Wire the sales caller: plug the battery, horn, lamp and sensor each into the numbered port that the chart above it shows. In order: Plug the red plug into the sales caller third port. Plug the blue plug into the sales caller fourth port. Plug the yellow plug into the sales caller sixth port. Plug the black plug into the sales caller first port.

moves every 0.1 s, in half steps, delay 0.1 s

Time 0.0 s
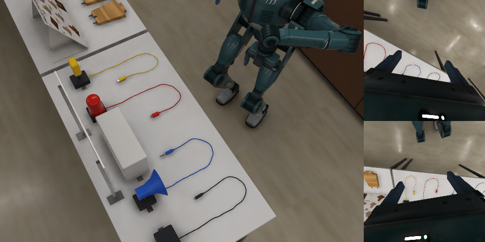C562 R525787551500600500577500436110e502751620 L577813473499600500576500436110e650770480

hold
B502502499
B508506496
B517511492
B526516488
B533521484
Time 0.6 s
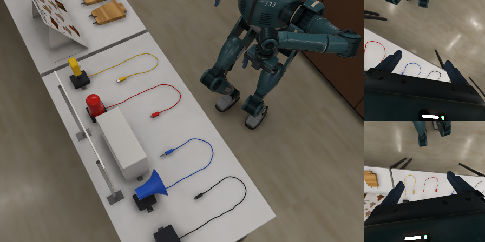C562 R524787547500600500576500434110e502751617 L574813468499600500575500434110e649770475

B539525481
B544528479
B549531477
B552533476
B553534475
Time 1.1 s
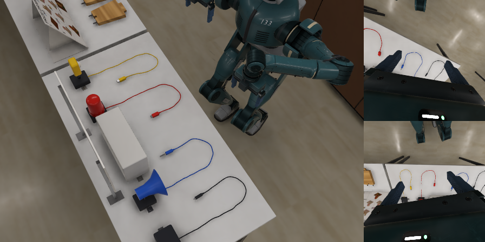C562 R516787525500600500570500429110e501751598 L560813442499600500570500428110e636770445

B553534475
B553533475
B550531476
B546529478
B541526480
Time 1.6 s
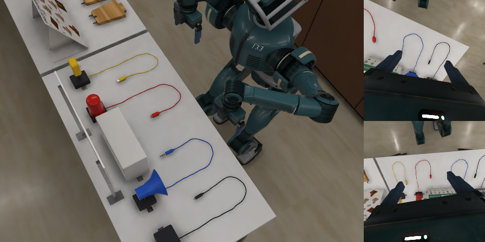C562 R504787499500600500563500422110e496751574 L540813412500600500563500422110e616770408

B535523483
B528518487
B521513490
B512508494
hold
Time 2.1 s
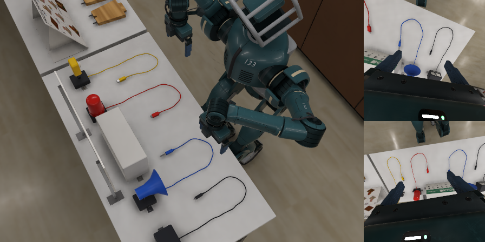C562 R497787485500600500559500419110e492751559 L527813397500600500558500419110e601770387

hold
hold
hold
hold
hold
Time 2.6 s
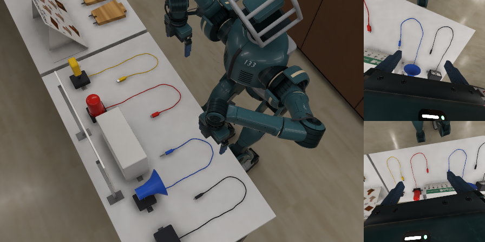C562 R497787485500600500559500419110e492751558 L528813397499600500558500419110e601770386

hold
hold
R496512498499500502460
R492526494498500504460e482514500
R485548489495502506460e471524501
R478568485493502510460
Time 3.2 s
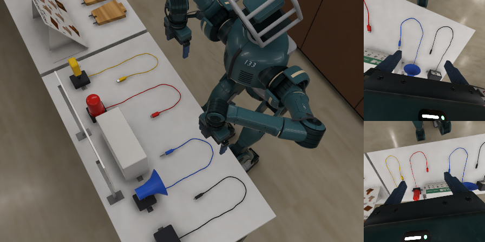C562 R496791484498600499558500419092e490753558 L528813397499600500558500419110e601770385

R473582483491502514460
R470588479490502515461
R470592479490504515500e482518500
R470592479489504515500e484516497
R470590479489502515500e482518491
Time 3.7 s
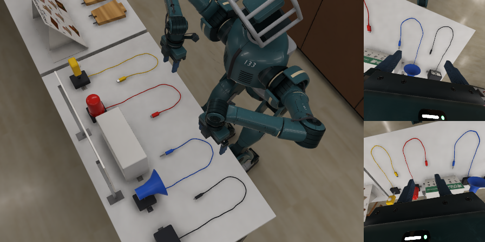C562 R487815479484598491556501417047e484759559 L528813397499600500558500419110e601770385

R469590481490502515500e481518484
R471592482490502515500e482516478
R472592480489502513500e482516472
R470592479489502513500e479522465
R469590481490504515500e464542463
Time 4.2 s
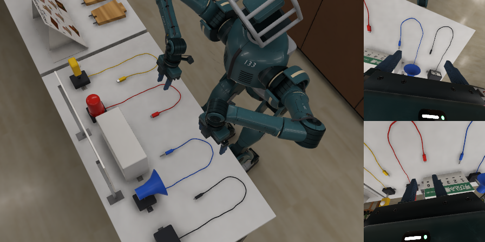C562 R479841473471594482554501416039e478764553 L528813397499600500558500419110e601770385

R469590481490504515500e456564463
R469590481490502515500e456574466
R471584482490502515500e461578470
R475572483491504514500e468570474
R481550489493502510500e483544481
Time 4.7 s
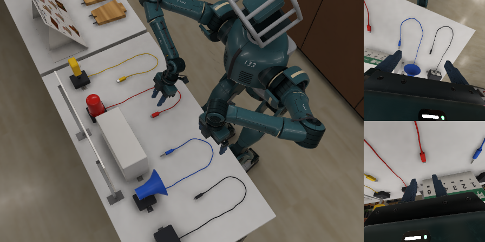C562 R471865468458587475552500414039e468781543 L528813397499600500558500419110e601770385

R487530494
R495514496
R498504499499502502500
hold
hold
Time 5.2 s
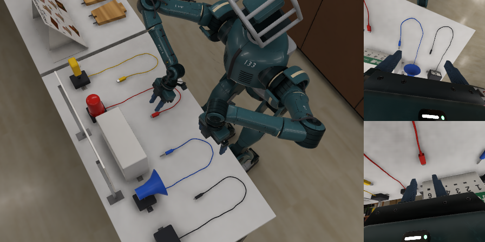C562 R468871466454585473550500414039e465787540 L528813397499600500558500419110e601770385

R500510500502500496500
R501522498503500495500e491526500
R501540498507500490500e488542497
R503556499509500486500
R504560497507500490500
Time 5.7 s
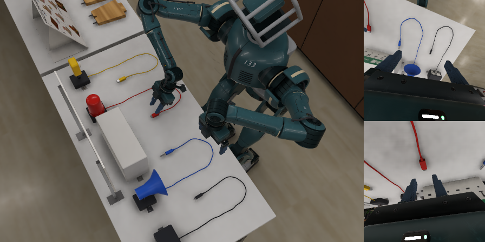C562 R469878466459588477550500414039e464792540 L528813397499600500558500419110e601770385

R503556499505500494500
R502542501
R500524500
R500510500
hold
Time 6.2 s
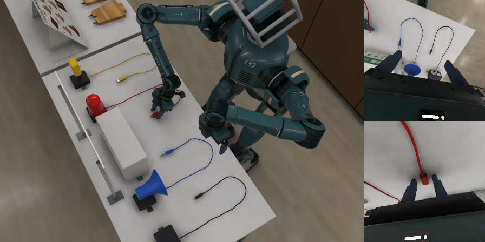C562 R469889466463591480550501414039e462800536 L528813397499600500558500419110e601770385

hold
R500500500500500500460
hold
hold
hold
hold
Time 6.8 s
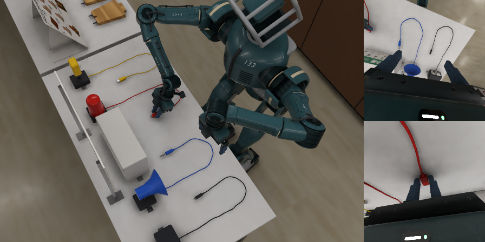C562 R469889466463591480550501414019e462801536 L528813397499600500558500419110e601770385

hold
hold
hold
R500486500
R500472496
R497458479e505468494
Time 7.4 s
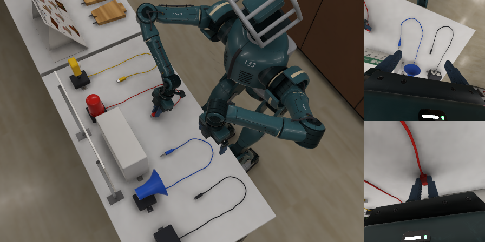C562 R469887466463591479550501414016e462800536 L528813397499600500558500419110e601770385

R494452457
R491464427
R488484405
R487494396
R485494397497500501500e522512422
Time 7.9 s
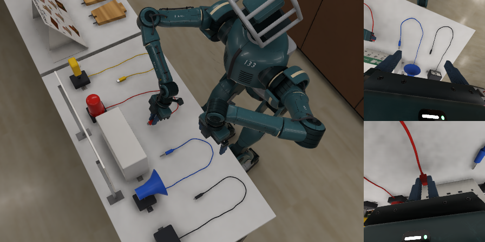C562 R467879447463591480550501414016e465796526 L528813397499600500558500419110e601770385

R478496407e523512433
R471500422e521516446
R470502446
R476502471
R487502489
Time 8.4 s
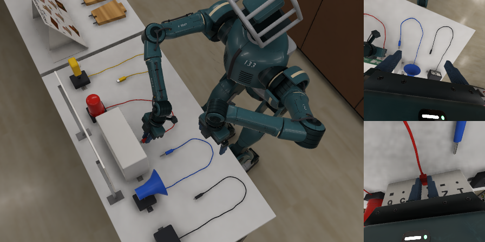C562 R461878427464591479550500413016e471800508 L528813397499600500558500419110e601770385

R495500496
hold
hold
R498500499
R497500496
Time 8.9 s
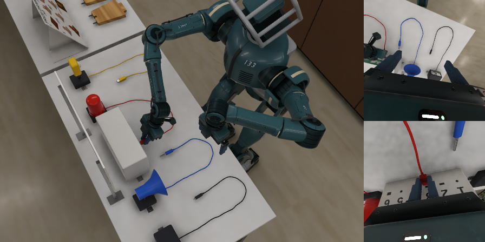C562 R460878426463591479550500414016e471801507 L528813397499600500558500419110e601770385

R496500494
R495500493
R492500494
R489500495
R487500494
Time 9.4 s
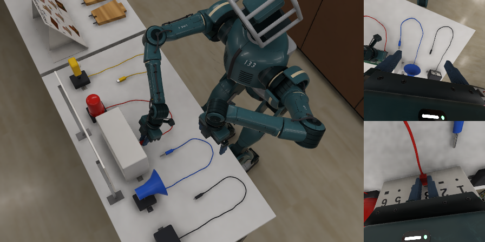C562 R458878424464591479550500414016e471802506 L528813397499600500558500419110e601770385

R484502492
R480502491
R478502490
R480502491
hold
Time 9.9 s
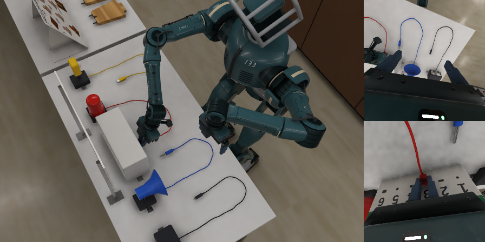C562 R457878423465591480550500414016e472803505 L528813397499600500558500419110e601770385

R494502499
R501502503
R503502504
hold
hold
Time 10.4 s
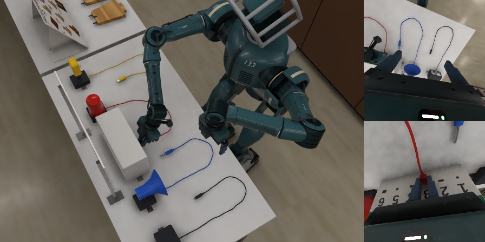C562 R457878423463590478550500414016e471803506 L528813397499600500558500419110e601770385

R501502503503500499513
hold
hold
hold
R504494502 L496506503499500502460
R509484504 L488516506498500504460
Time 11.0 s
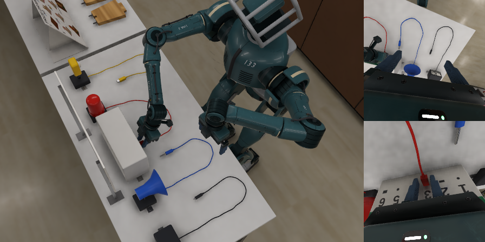C562 R457879424464591479550501414029e472803506 L528813397499600500558500419110e601770385

R517468515 L477532511495502506460
R524452529e493458528 L462554519492504512460
R515452552e486454549 L450570525490504517460
R497468576e477466571 L444578529489504519460
R480484592e474478587 L439582531489504519500
